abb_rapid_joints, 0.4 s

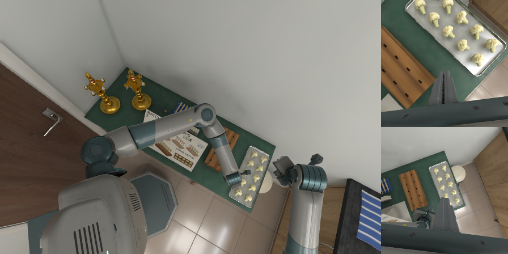R joints 96 18 -73 82 81 -100 50, 721 -59 489, 26 5 -96, 20 -98 0, 0. L joints 85 10 -114 91 67 -65 93, 637 -11 121, 27 1 -96, 5 -100 0, 2. Torso joints 856. Base. Camera 284 30 1227, 19 29 -94, 93 -35 9
T_ROB_R: MoveAbsJ [96.5,18.3,-73.2,81.7,80.9,-100.0,50.2], vmax, fine, tool0;
T_ROB_R: g_MoveTo 0.0;
T_ROB_L: MoveAbsJ [84.7,10.0,-114.2,90.6,66.6,-64.7,93.2], vmax, fine, tool0;
T_ROB_L: g_MoveTo 2.2;
Set_torso [855.8];
Set_base [0.0,0.0,0.0];

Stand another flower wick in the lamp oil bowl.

T_ROB_R: MoveAbsJ [96.6,18.2,-73.2,81.6,80.9,-100.1,50.2], vmax, fine, tool0;
T_ROB_L: MoveAbsJ [95.6,15.6,-109.8,101.6,75.5,-71.1,92.8], vmax, fine, tool0;
T_ROB_L: g_MoveTo 0.0;
Set_torso [854.8];
